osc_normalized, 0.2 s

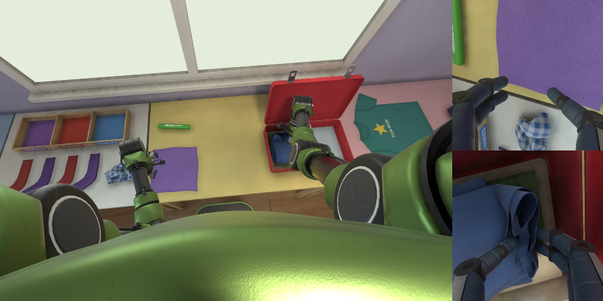R 505 -383 58, 11 -1 -99, 98 -15 11, 23, tips 0 -22 145, 12 18 146, -12 17 146. L 396 319 103, 34 0 -94, -94 0 -34, 54, tips 0 36 145, 12 -35 146, -12 -35 147. Base. Head -6 69. Camera 89 -6 1001, 36 -4 -93, -10 -100 0

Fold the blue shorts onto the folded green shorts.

[0.000, 0.000, 0.000, 0.000, 0.000, 0.000, 0.27, 0.000, -0.022, -0.002, 0.000, 0.015, -0.001, 0.000, 0.019, -0.001, 0.000, 0.000, 0.000, 0.000, 0.000, 0.000, 0.14, 0.000, 0.000, 0.000, 0.000, 0.000, 0.000, 0.000, 0.000, 0.000, 0.000, 0.000, 0.000, 0.000, 0.000]
